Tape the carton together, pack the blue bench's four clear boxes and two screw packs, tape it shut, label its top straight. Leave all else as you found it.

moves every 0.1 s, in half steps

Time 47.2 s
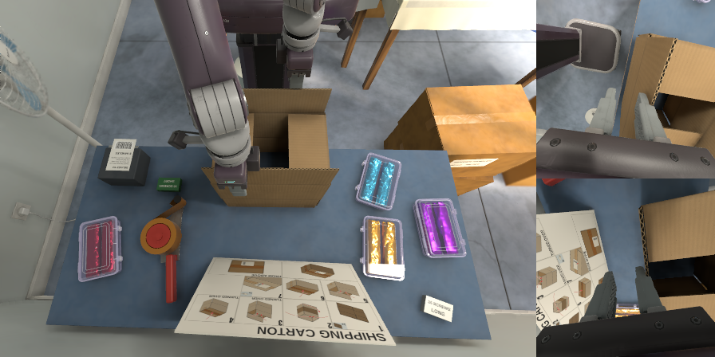C570 R482629295500600490500510600029e467526351 L513629356500600501499501400029e527508380

R500516561506500500500 L501514443
R499528557 L501526443
R501538553506500500500 L499536447
R500548549506500500500 L501546456
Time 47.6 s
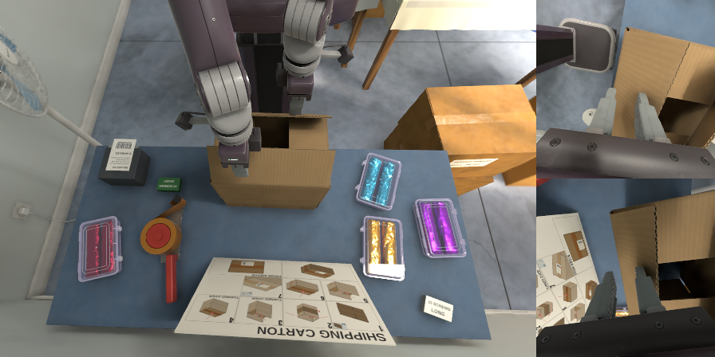C570 R482632305500600492500508600029e468523354 L513632345500600501499501400029e525513370

R499554538506500500500 L500552464
R499560527 L500556475
R498558518 L501556484
R497538509 L502538494
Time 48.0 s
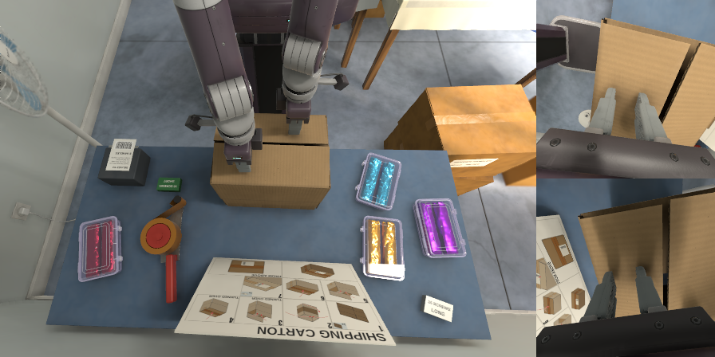C570 R483644313500600496501504600030e470529352 L513644338500600500499500400030e523522361

R497512503 L501512503
R499482497 L501482509
R499460491 L501460515
R500452483497500501500 L500452523
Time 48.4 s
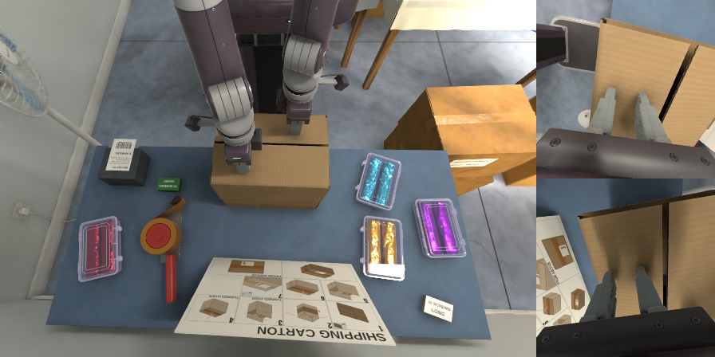C570 R482643312500600496501504600030e469527353 L513643338500600500499500400030e524520363

R499452478 L499452527
R497448478 L502448524
R492438480496500499500 L508438520
R485426488 L514426515
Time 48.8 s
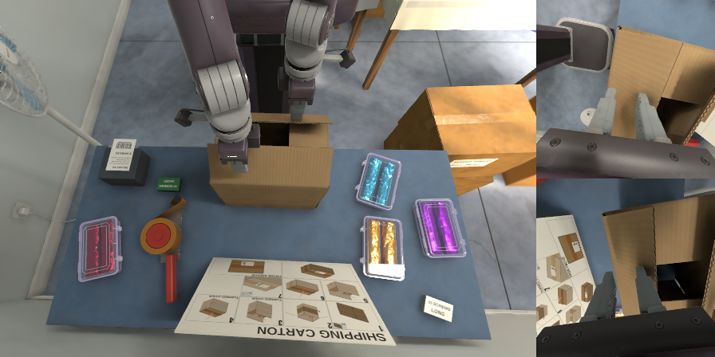C570 R482632308500600495500505600030e467521356 L513632342500600500499500400030e527511372

R484424499 L517424512
R489450502 L512450508
hold
R499498497
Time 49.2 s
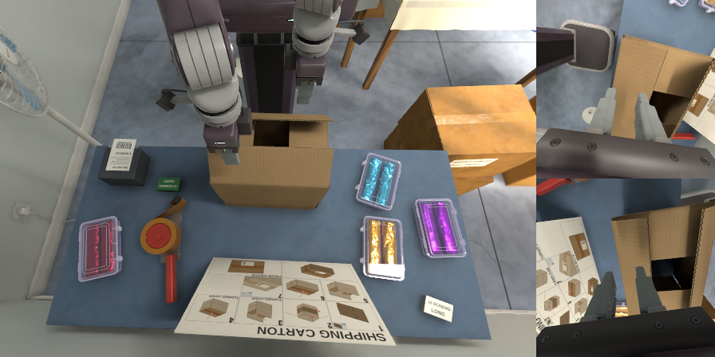C570 R479620307500600493500507600030e464516360 L516620344500600500499500400030e531505380

hold
hold
hold
R502496507 L500496506
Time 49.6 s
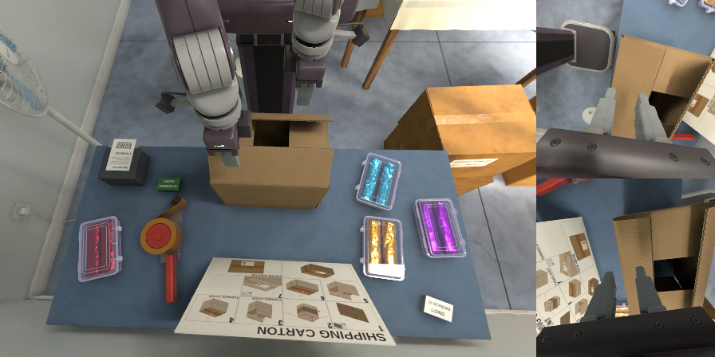C570 R479620306500600494500506600030e464516360 L516620344500600500499500400030e531505380

R502496507 L500496506
L501498504
R499500502
hold
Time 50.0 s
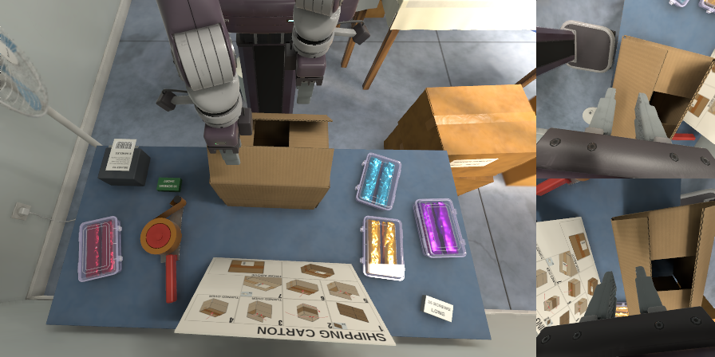C570 R479620307500600494500506600030e464516360 L516620344500600500499500400030e531505380

hold
B501499502
B503495511
B506490526
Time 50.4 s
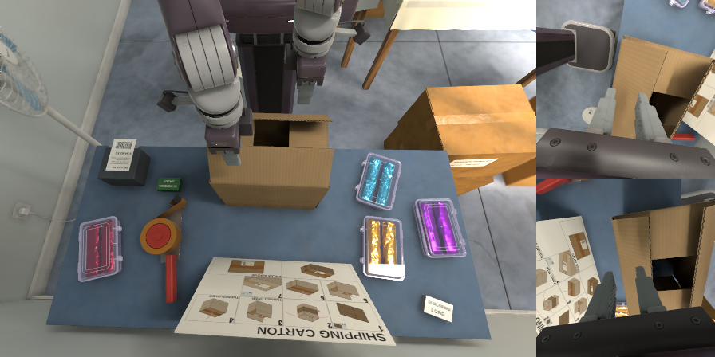C570 R480620306500600494499506600030e464516360 L517620344500600500500500400030e531505380

B510484541
B514479552
B517474562
B518472569
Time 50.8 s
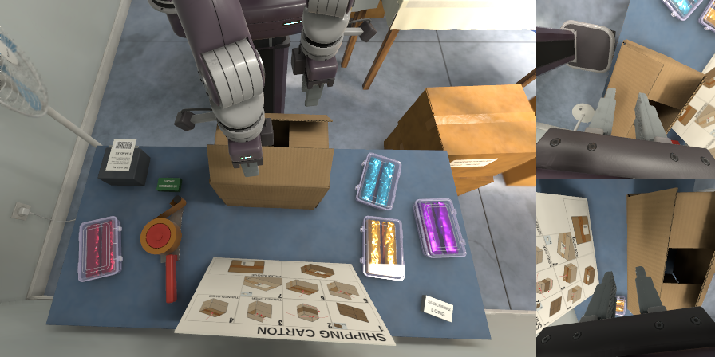C570 R490620300501600494484506599030e466516350 L520620342500600500515500401030e529505380

B519471573
B519472572
B518473569
B516476561
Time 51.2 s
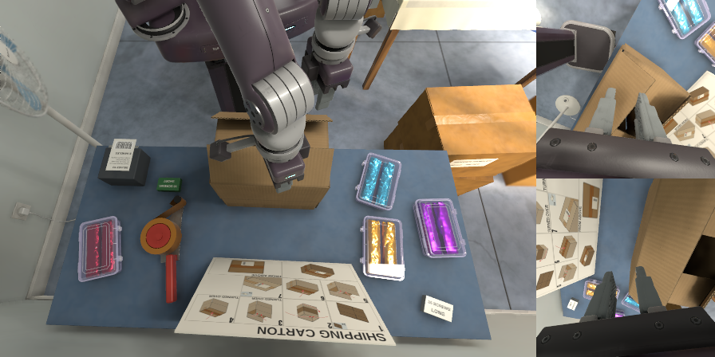C570 R504620292503600494464506593030e471516336 L525620340500600500536500407030e526505379

B514479551
B510485538
B506490524
B502496510
